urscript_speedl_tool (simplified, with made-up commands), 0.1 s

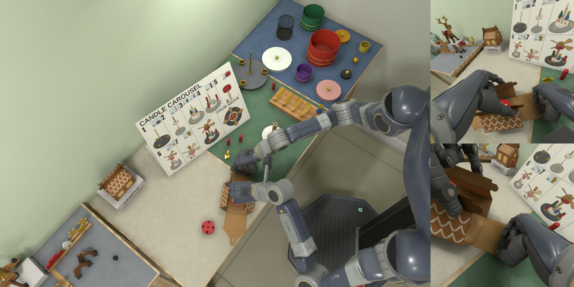R 39 1368 509, -7 94 -34, -98 -1 18, 0, tips 18 36 105, 18 58 107, 7 44 73, -10 40 64, -22 39 59. L 20 1256 422, -5 94 34, 100 4 4, 43, tips 18 -8 128, 24 -88 128, 6 -44 74, -10 -40 66, -21 -39 59. Base. Camera 1363, -5 90 43, 100 5 0

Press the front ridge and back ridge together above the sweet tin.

right: speedl(in_tool([0.000, 0.000, 0.000, 0.00, 0.00, 0.00]), a=5)
right: rq_move(248)
right: set_thumb([0.000, 0.000, 0.000])
right: set_index([0.000, 0.000, 0.000])
right: set_middle([0.000, 0.000, 0.000])
right: set_ring([0.000, 0.000, 0.000])
right: set_little([0.000, 0.000, 0.000])
left: speedl(in_tool([0.000, 0.000, 0.000, 0.00, 0.00, 0.00]), a=5)
left: rq_move(174)
left: set_thumb([0.000, 0.000, 0.000])
left: set_index([-0.001, 0.030, -0.009])
left: set_middle([0.000, 0.000, 0.000])
left: set_ring([0.000, 0.000, 0.000])
left: set_little([0.000, 0.000, 0.000])
set_base([0.000, 0.000, 0.00])
